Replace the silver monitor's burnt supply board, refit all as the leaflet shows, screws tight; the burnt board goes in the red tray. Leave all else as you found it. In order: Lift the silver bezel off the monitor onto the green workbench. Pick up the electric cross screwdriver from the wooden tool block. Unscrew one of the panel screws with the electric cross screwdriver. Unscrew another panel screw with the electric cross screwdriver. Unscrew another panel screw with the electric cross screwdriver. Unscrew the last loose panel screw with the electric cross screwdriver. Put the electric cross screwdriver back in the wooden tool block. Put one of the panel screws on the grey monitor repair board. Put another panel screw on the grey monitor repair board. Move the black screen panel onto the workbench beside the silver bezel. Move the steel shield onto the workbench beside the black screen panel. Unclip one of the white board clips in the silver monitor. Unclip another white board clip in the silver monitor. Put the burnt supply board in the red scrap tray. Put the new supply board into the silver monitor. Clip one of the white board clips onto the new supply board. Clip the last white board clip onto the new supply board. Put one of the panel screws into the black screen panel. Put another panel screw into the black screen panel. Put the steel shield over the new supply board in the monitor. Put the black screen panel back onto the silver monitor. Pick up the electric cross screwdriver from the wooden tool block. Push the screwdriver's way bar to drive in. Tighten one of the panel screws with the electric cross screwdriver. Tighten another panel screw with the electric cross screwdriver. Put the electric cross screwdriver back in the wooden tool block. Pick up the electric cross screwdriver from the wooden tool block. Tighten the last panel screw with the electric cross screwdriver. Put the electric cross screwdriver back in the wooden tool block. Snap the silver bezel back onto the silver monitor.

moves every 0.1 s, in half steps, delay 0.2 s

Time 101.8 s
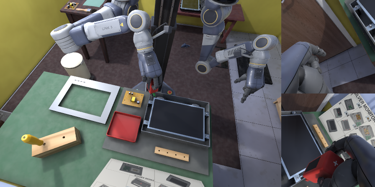C560 R514619333502600500537499407035t514520624i525570625m507570625r490543556l478542551e428590363 L627648341500600500506500600072t515512623i515394623m506456574r490460566l479461560e600659396

hold
hold
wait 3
Rt505540485i497483495m498478490
hold
hold
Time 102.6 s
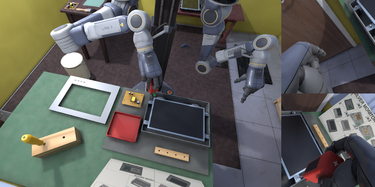C560 R514619333502600500537499407035t514520624i525570625m507570625r490543556l478542551e428590363 L627648341500600500506500600072t515512623i515394623m506456574r490460566l479461560e600659396

hold
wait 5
Rt505540485
hold
hold
hold
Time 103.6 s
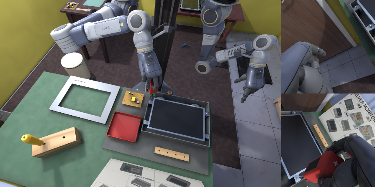C560 R514619333502600500537499407035t515520624i524570625m506570625r490543556l478542551e428590363 L627648341500600500506500600072t515512623i515394623m506456574r490460566l479461560e600659396

hold
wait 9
R499512503
R501526502
R501528502
R499522503
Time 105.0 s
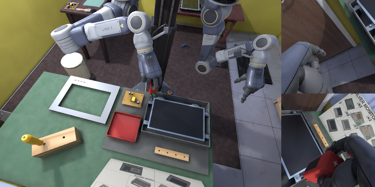C560 R514621333502600500537499407036t515520624i524570625m506570625r490543556l478542551e427591364 L627648341500600500506500600072t515512623i515394623m506456574r490460566l479461560e600659396

R498518505
R499518504503500501500
hold
Ri498481494m499481493
hold
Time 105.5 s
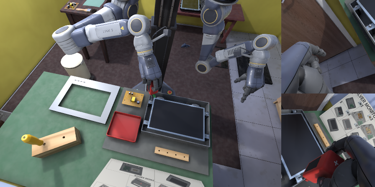C560 R515622333502600500537499407035t516519624i524570625m506570624r490543556l478542551e427593364 L627648341500600500506500600072t515512623i515394623m506456574r490460566l479461560e600659396

hold
hold
hold
hold
hold
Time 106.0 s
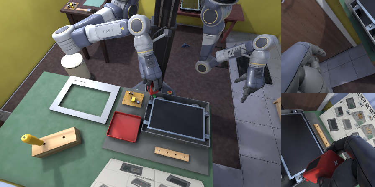C560 R515622333502600500537499407035t516520624i524570625m506570624r490543556l478542551e428593364 L627648341500600500506500600072t515512623i515394623m506456574r490460566l479461560e600659396

hold
hold
hold
hold
hold
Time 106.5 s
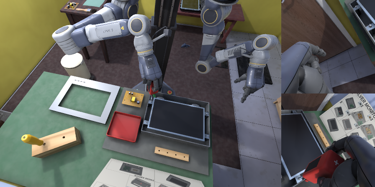C560 R515622333502600500537499407035t516520624i524570625m506570625r490543556l478542551e428593364 L627648341500600500506500600072t515512623i515394623m506456574r490460566l479461560e600659396

R497522503
hold
hold
hold
hold
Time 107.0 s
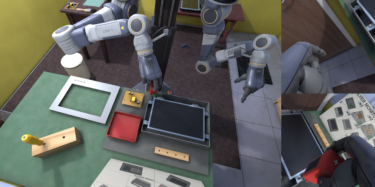C560 R515622333502600500537499407035t516520624i524570625m506570624r490543556l478542551e427593364 L627648341500600500506500600072t515512623i515394623m506456574r490460566l479461560e600659396

hold
hold
hold
hold
hold
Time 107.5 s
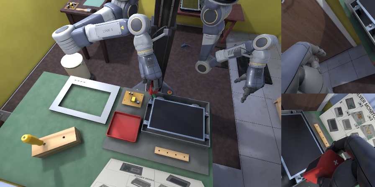C560 R515622333502600500537499407035t516520624i524570625m506570624r490543556l478542551e427593364 L627648341500600500506500600072t515512623i515394623m506456574r490460566l479461560e600659396

hold
hold
hold
hold
hold
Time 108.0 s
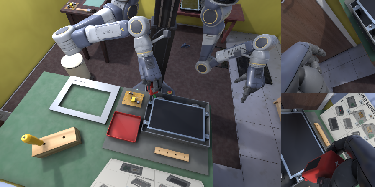C560 R515623333502600500537499407035t515520624i524570625m506570625r490543556l478542551e427594364 L627648341500600500506500600072t515512623i515394623m506456574r490460566l479461560e600659396

hold
R499512503
hold
R499514503
R499516503
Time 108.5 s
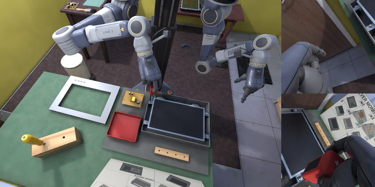C560 R515624333502600500537500407035t515520624i524570625m506570625r490543556l478542551e427594364 L627648341500600500506500600072t515512623i515394623m506456574r490460566l479461560e600659396

hold
hold
hold
hold
R499502503e498492501
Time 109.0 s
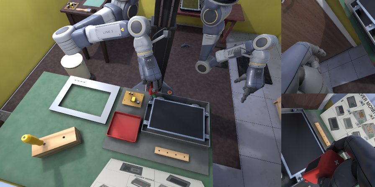C560 R515624333502600500537500407035t515520624i524570625m506570625r490543556l478542551e427594364 L627648341500600500506500600072t515512623i515394623m506456574r490460566l479461560e600659396

R499486503e499486498
R500476500e503480497
R501472502
R501482502
hold
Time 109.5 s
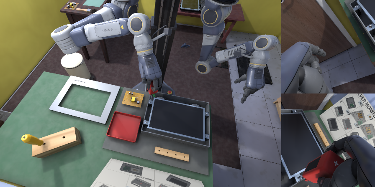C560 R514620333502600501537500407036t515520624i524570625m506570625r490543556l478542551e427591364 L627648341500600501506499600072t515512623i515394623m506456574r490460566l479461560e600659396

hold
hold
R499500503
hold
hold
hold
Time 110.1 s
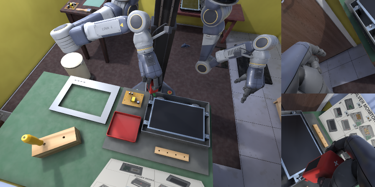C560 R514619333502600500537500407036t515520624i524570625m506570625r490543556l478542551e428590363 L627648341500600500506500600072t515512623i515394623m506456574r490460566l479461560e600659396

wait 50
Rt503540485
hold
hold
hold
hold
hold
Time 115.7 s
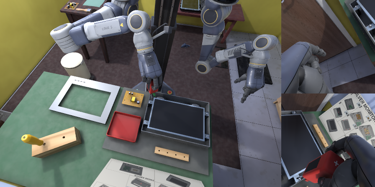C560 R514619333502600500537500407035t514520624i524570625m506570625r490543556l478542551e428590363 L627648341500600500506500600072t515512623i515394623m506456574r490460566l479461560e600659396

hold
hold
hold
hold
hold
hold
hold
hold
hold
hold
hold
Rt505540486m499480492
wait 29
R494472500
R481448494
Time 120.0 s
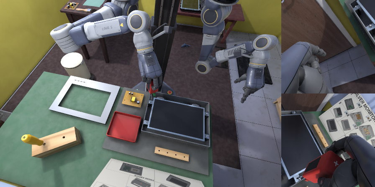C560 R514619333502600500537500407036t514520624i524570625m506570625r490543556l478542551e428590363 L627648341500600500506500600072t515512623i515394623m506456574r490460566l479461560e600659396

R450462478
R419490463e453524557
R403502456500498500500e452532566
R403502454498498501500e462528560
R405502455e472526553
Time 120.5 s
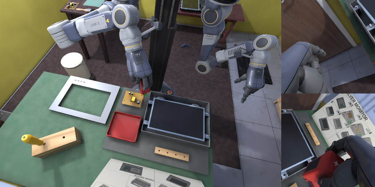C560 R501612326502600500538500407036t515520624i524570625m506570625r490543556l478542551e422590370 L627648341500600500506500600072t515512623i515394623m506456574r490460566l479461560e600659396

R406500457e478522546
R408500457e485516535
R405502455498498501500e490512527
R405502455e491506522
R405502455
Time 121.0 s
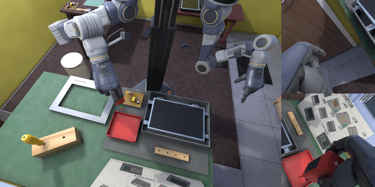C560 R475612313502600500538499408036t515520624i524570625m506570625r490543556l478542551e414598385 L627648341500600500506500600072t515512623i515394623m506456574r490460566l479461560e600659396

R408502457
R408500457
R407500455499498503500e502490493
R407500455e503482486
R406500457e505478479
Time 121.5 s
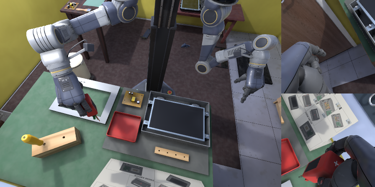C560 R449613300502600500539499408036t515520624i524570625m506570625r490543556l478542551e413600388 L627648341500600500506500600072t515512623i515394623m506456574r490460566l479461560e600659396

R408500457
R408500457498498501500
R412500457
R426500465
R446498475
